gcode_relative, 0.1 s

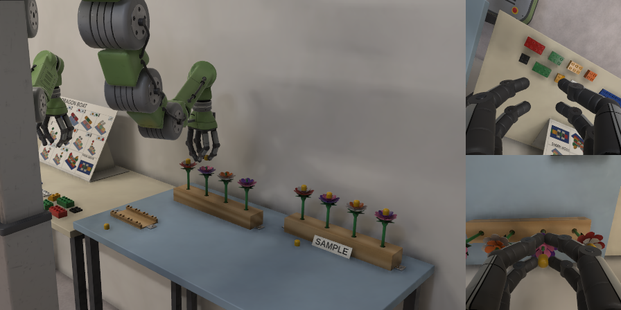R 559 -10 961, 0 0 -100, 7 100 0, 0, tips 18 -5 146, 18 8 146, -18 13 147, -18 -15 147. L 333 441 975, 0 0 -100, -38 93 0, 36, tips 18 26 147, 18 -26 147, -18 -25 147, -18 26 147. Base. Camera -650 -1084 1453, 75 59 -29, 62 -78 1

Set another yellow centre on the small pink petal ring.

T1 G91 G1 X-0.4 Y0.1 Z-3.9
